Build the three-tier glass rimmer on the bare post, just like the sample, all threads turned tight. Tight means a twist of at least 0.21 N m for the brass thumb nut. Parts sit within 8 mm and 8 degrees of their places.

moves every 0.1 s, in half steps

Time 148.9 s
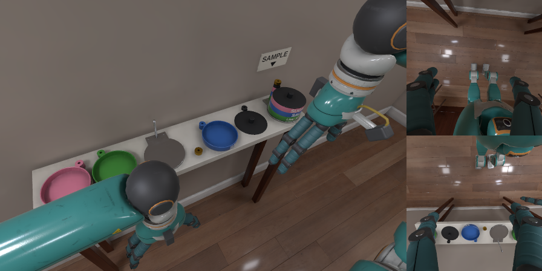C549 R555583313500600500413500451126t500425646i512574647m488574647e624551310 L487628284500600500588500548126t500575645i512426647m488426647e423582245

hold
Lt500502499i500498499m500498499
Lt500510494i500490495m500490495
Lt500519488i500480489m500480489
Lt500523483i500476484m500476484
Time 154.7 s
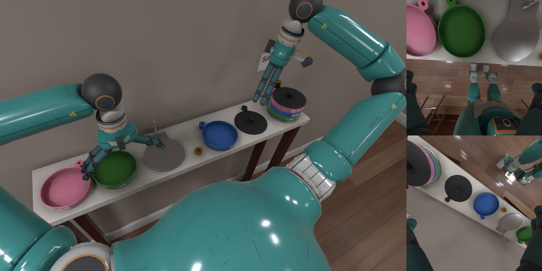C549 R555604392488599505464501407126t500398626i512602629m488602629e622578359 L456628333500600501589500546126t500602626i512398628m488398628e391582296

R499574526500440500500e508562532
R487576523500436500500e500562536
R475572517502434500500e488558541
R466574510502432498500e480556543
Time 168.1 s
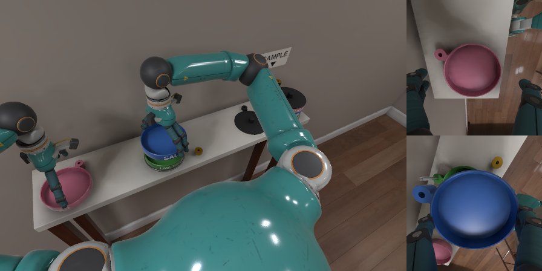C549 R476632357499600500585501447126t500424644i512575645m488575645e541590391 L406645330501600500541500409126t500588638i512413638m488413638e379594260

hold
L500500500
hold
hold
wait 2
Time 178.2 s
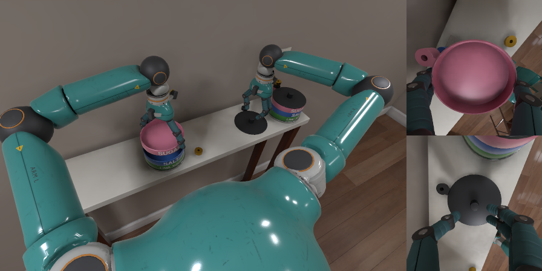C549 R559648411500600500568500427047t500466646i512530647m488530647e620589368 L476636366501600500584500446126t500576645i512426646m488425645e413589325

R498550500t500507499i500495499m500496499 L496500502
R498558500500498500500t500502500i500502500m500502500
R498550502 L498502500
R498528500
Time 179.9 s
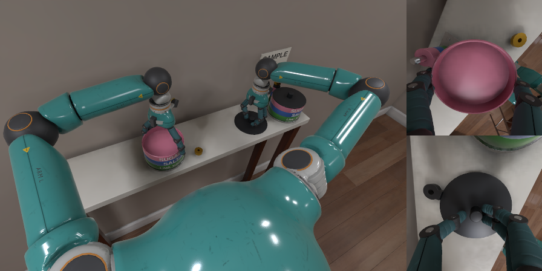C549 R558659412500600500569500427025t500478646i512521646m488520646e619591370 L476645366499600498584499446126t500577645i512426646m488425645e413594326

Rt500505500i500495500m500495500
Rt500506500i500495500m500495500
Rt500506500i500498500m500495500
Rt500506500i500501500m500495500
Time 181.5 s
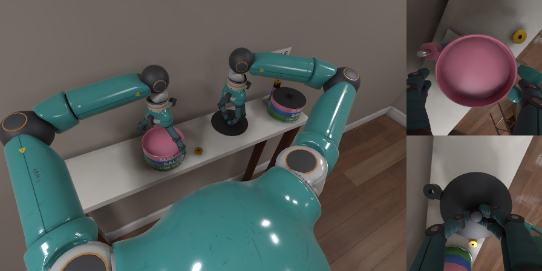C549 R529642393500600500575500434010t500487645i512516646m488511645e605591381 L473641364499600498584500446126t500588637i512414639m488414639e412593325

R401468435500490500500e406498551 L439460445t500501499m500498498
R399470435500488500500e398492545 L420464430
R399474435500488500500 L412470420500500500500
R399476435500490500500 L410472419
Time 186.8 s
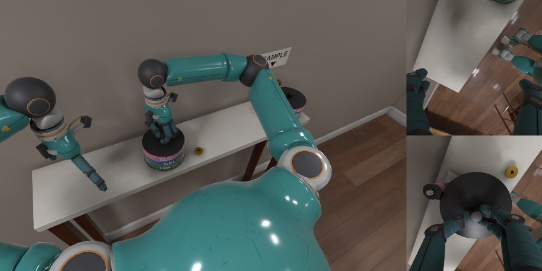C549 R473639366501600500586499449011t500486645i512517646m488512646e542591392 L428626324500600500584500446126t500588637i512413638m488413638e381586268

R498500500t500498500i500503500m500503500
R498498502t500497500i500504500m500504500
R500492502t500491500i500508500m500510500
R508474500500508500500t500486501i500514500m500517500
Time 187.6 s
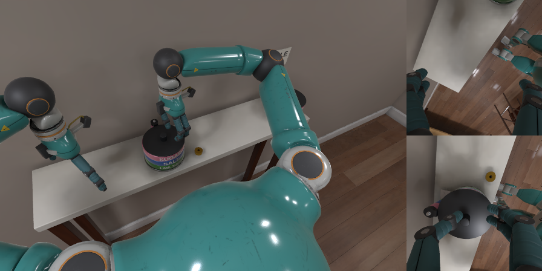C549 R486633367501600500565499424043t500470646i512531647m488530646e552586393 L428626324500600500584500446126t500588637i512413638m488413638e381586268

R590536507500570502500
R582554506500566500500
R570564504500558500500
R548560504500544500500e554516497
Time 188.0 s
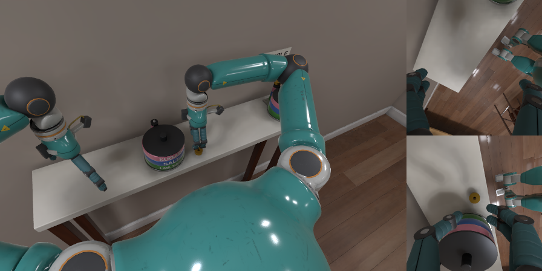C549 R502644368500600500525500403043t500470646i512530647m488530646e571590393 L428626324500600500584500446126t500588637i512413638m488413638e381586268

R524546503500526500500e526512499
R508526502498512500500
R502510500
hold
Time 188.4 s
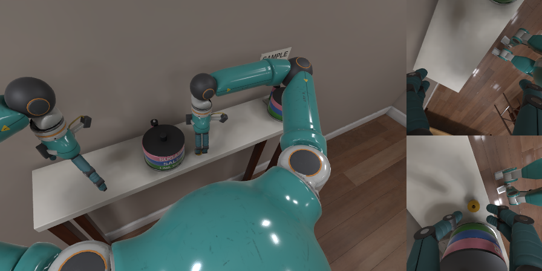C549 R504649368500600499517500401043t500470646i512530647m488530646e575592393 L428626324500600500584500446126t500588637i512413638m488413638e381586268

hold
hold
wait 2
R498526502
R496550504502500498500
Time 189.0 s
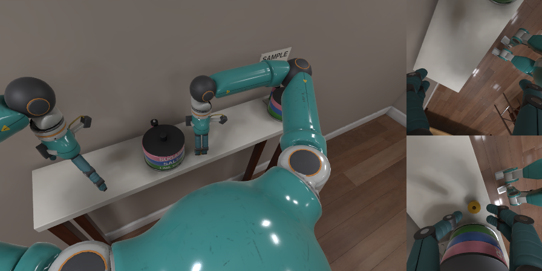C549 R504653369500600500517500401043t500470646i512530647m488530646e575593394 L428626324500600500584500446126t500588637i512413638m488413638e381586268

R496556502 L500500500
R496546502
R500528500
hold
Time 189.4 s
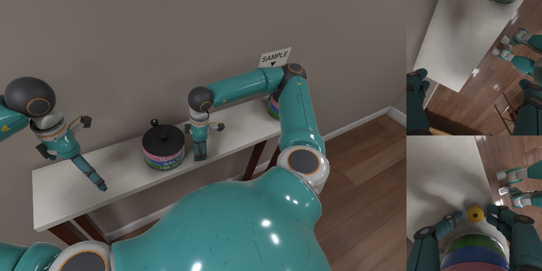C549 R504660369501600500517500401043t500470646i512530646m488530646e573598395 L428626324500600500584500446126t500588637i512413638m488413638e381586268

Rm500500501
hold
Rm500500501
hold
Rt500504500i500496501m500496501
Rt500505500i500496500
Rt500505500i500495500m500495500
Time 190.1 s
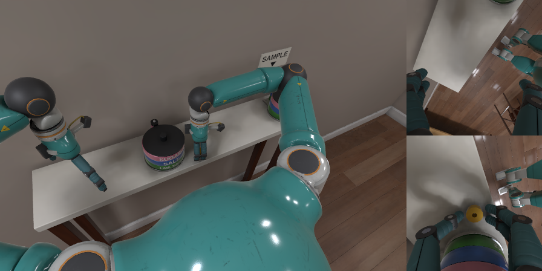C549 R504660369500600500517500401038t500472646i512528647m488528647e574598395 L428626324500600500584500446126t500588637i512413638m488413638e381586268

Rt500505500i500495500m500494500
Rt500505500i500495500
Rt500505500i500495500m500495500
Rt500505500i500495500m500495500
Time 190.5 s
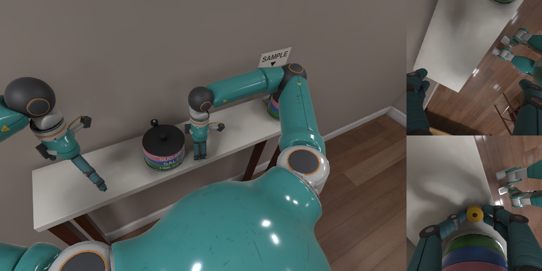C549 R504660369500600500517500401028t500478646i512522647m488524647e574598395 L428626324500600500584500446126t500588637i512413638m488413638e381586268

Rt500505500i500495500m500495500
Rt500501500i500499500m500495500
Ri500500499m500495500
Rm500495500
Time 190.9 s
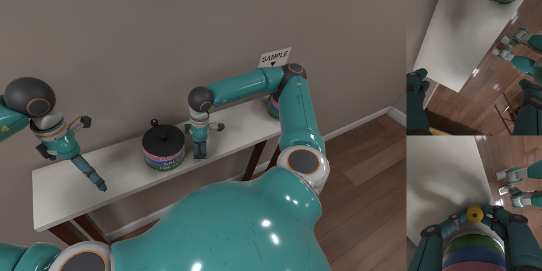C549 R504660369500600500517500401023t500479646i512522646m488518646e574598395 L428626324500600500584500446126t500588637i512413638m488413638e381586268

Rm500495500
Ri500501500m500495500
Rt500504499i500498500m500498499
Rt500513495i500491498m500492497
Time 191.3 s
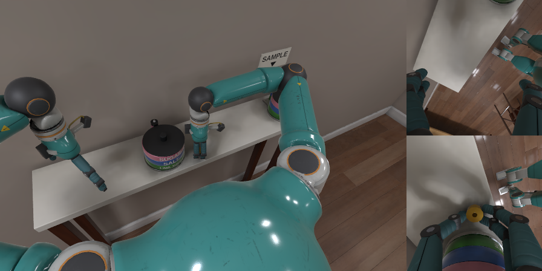C549 R504660369500600500517500401023t500479646i512522646m488516647e574598395 L428626324500600500584500446126t500588637i512413638m488413638e381586268

Rt500522491i500485495m500486494
R500500500t500523489i500483494m500484493
R500474502t500521490i500483494m500484493
R498440502i500482494
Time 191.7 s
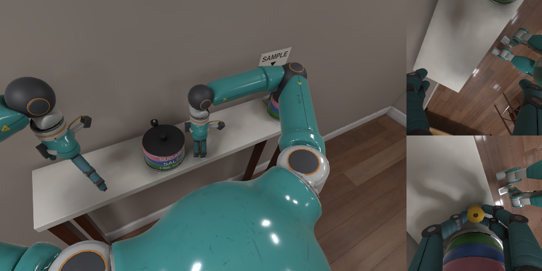C549 R504658369501600500517500401018t500483644i512521646m488515646e574597395 L428626324500600500584500446126t500588637i512413638m488413638e381586268

R492408502t500520491e498450492 Le500500498
R478394503500502500500m500484494e484442491
R450400511
R423420518500504500500
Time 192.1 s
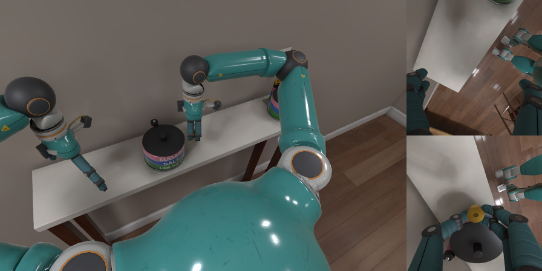C549 R498638370500600500516500401018t500483644i512521646m488515646e569586393 L428625324499600500584500446126t500588637i512413638m488413638e381586268

R401444525
R391466528500504500500
R385486528500504500500
R387500528500504502500
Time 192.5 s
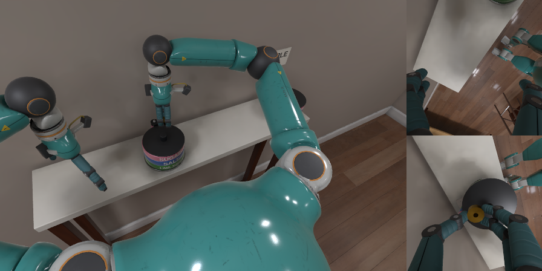C549 R472629377501600500513499401018t500483644i512521646m488515646e547584391 L428626324499600500584500446126t500588637i512413638m488413638e381586268

R411514523500504502500
R437522517
R466516510
hold
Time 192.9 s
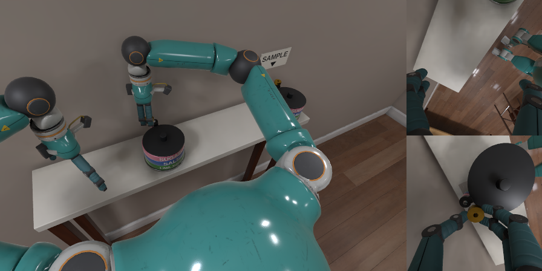C549 R461633379500600499511499401018t500483644i512521646m488515646e534586388 L428626324499600500584500446126t500588637i512413638m488413638e381586268

hold
hold
hold
hold
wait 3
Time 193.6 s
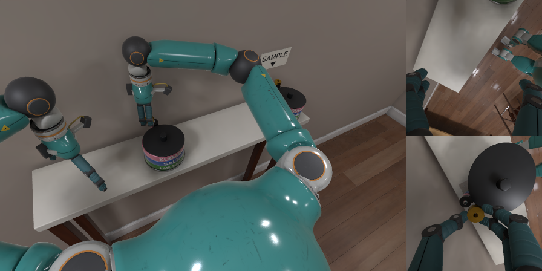C549 R461633379500600500511500401018t500483644i512521646m488515646e535586388 L428626324500600500584500446126t500588637i512413638m488413638e381586268

R505502512500500498500t500518492i500483494m500485494
R511504523498500496500t500517493i500484494m500486494
R511508527496500496500t500516494i500484495m500486495
R509510524496500496500i500485495m500487495
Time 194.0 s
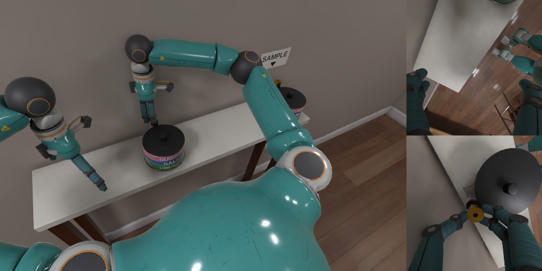C549 R463634384502600498511498401018t500482645i512521646m488514646e535587389 L428626324500600500584500446126t500588637i512413638m488413638e381586268

R507510514t500516494
R502508504t500516494m500488496
R500508500i500486496
R500508500
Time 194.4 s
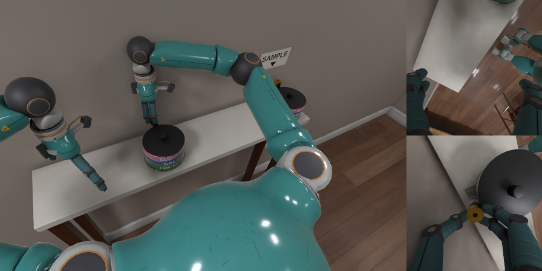C549 R463636385503600497511497401018t500482645i512521646m488514646e536588389 L428626324500600500584500446126t500588637i512413638m488413638e381586268

R500506500
R500506500500504500500
R500504502500520500500
R500504502500540500500
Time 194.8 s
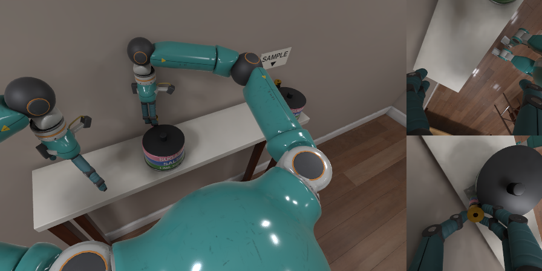C549 R463636385502600497501497400018t500482645i512521646m488515646e536588389 L428626324500600500584500446126t500588637i512413638m488413638e381586268

R500504502500566500500
R500504500500578500500t500514494i500486495m500488495
R500504500500554500500
hold
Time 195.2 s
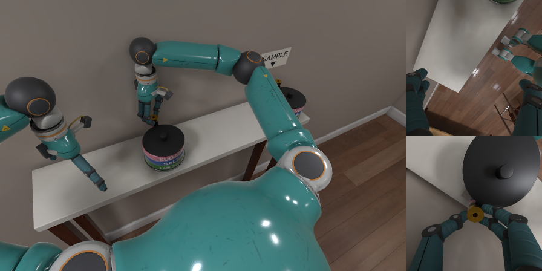C549 R464636385501600497461497408018t500482645i512521646m488514646e537587390 L428626324500600500584500446126t500588637i512413638m488413638e381586268

R500504498498504500500
hold
hold
R498504498500498500500t500511496i500490497m500492497
R498504498500494500500t500504499i500497499m500497499
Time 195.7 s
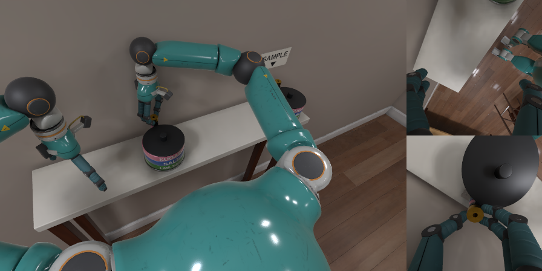C549 R464636385501600496461497408018t500482645i512521646m488514646e538587390 L428626324500600500584500446126t500588637i512413638m488413638e381586268

R498504500500488502500t500499500i500501500m500501500
R500504500502478502500t500498500i500502500m500502500
R500502498508442504500t500497500i500503500m500503500
R500502496512406503500t500496500i500504500m500504500e508498502
